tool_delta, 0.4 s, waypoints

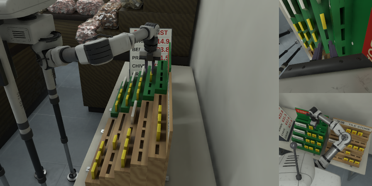R 71 523 1046, 1 100 0, 99 -1 -12, 22. Base. Camera 783, 2 54 84, 100 -3 0

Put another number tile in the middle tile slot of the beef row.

R349481513500500500500 B500500500
